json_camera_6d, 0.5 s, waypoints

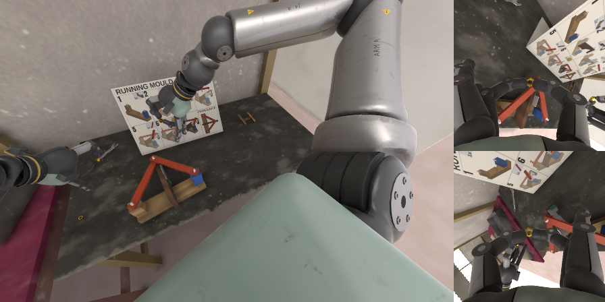R -219 -103 505, -66 39 65, 72 58 38, 7, tips 0 -13 128, 23 84 143, 0 11 131, -23 77 145. L -400 27 461, 1 -7 100, 51 -86 -7, 7, tips 0 14 129, 23 -90 138, 0 -11 131, -23 -91 139. Base. Camera 587, 0 -62 -79
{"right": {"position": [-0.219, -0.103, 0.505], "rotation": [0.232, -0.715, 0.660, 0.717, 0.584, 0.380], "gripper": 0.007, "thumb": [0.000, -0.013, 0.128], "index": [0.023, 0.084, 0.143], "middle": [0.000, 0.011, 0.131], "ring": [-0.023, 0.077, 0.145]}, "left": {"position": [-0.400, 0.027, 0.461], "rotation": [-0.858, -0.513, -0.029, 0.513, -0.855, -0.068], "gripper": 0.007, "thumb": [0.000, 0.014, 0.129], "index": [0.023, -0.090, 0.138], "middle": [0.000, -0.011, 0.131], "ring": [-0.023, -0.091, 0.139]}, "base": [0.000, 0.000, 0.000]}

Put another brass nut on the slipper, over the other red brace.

{"right": {"position": [-0.222, -0.104, 0.508], "rotation": [0.232, -0.713, 0.661, 0.719, 0.584, 0.377], "gripper": 0.000, "thumb": [0.000, -0.008, 0.125], "index": [0.023, 0.088, 0.140], "middle": [0.000, 0.002, 0.126], "ring": [-0.023, 0.077, 0.145]}, "left": {"position": [-0.402, 0.026, 0.464], "rotation": [-0.859, -0.511, -0.027, 0.512, -0.856, -0.069], "gripper": 0.000, "thumb": [0.000, 0.012, 0.128], "index": [0.023, -0.090, 0.138], "middle": [0.000, -0.007, 0.129], "ring": [-0.023, -0.095, 0.135]}, "base": [-0.029, -0.011, 0.000]}
